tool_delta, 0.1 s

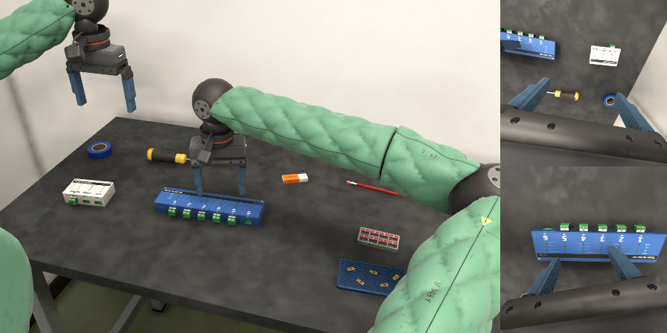R -71 564 766, 0 100 0, -100 0 -1, 80. L -310 392 846, 0 100 0, -96 0 29, 110. Camera 627, -1 55 83, 100 1 0

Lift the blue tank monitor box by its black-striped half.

R501499501500500503500 L499499500500501499500
